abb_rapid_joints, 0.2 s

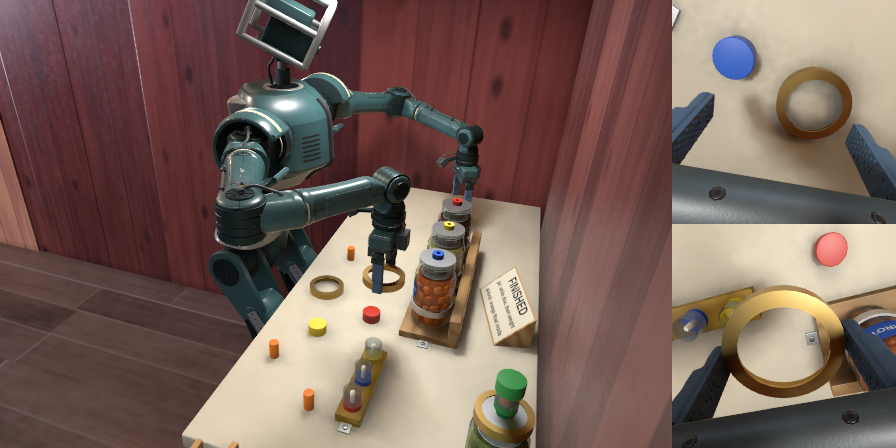R joints 89 68 -89 119 -90 90 -127, 388 -284 186, 0 0 -100, 2 100 0, 90. L joints 74 62 -84 92 83 -82 54, 472 360 100, -1 -1 -100, -39 92 0, 108. Torso joints 400. Base. Camera 595 -1185 791, -29 83 -47, 94 34 2
T_ROB_R: MoveAbsJ [89.1,67.6,-89.3,119.5,-90.3,90.0,-126.9], vmax, fine, tool0;
T_ROB_R: g_MoveTo 89.5;
T_ROB_L: MoveAbsJ [74.0,62.1,-84.1,92.3,82.6,-82.2,53.5], vmax, fine, tool0;
T_ROB_L: g_MoveTo 108.4;
Set_torso [399.9];
Set_base [0.0,0.0,0.0];

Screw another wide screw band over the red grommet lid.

T_ROB_R: MoveAbsJ [94.2,58.8,-89.6,113.4,-86.2,92.6,-128.5], vmax, fine, tool0;
T_ROB_R: g_MoveTo 80.1;
T_ROB_L: MoveAbsJ [71.7,63.5,-86.8,88.3,82.1,-76.7,52.6], vmax, fine, tool0;
Set_torso [398.4];
